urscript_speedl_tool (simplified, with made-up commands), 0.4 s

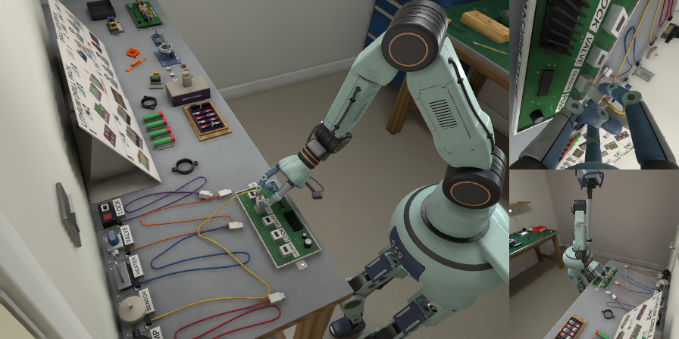R 57 846 688, -68 64 -35, -61 -76 -23, 26, tips 0 29 103, 16 7 149, -16 7 149. Base. Camera 901, 2 73 69, 100 -3 0

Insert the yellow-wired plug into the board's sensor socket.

speedl(in_tool([-0.001, -0.005, 0.003, 0.00, 0.00, 0.00]), a=5)
rq_move(234)
set_thumb([0.000, 0.000, 0.000])
set_index([0.000, 0.000, 0.000])
set_middle([0.000, 0.000, 0.000])
set_base([0.000, 0.000, 0.000])
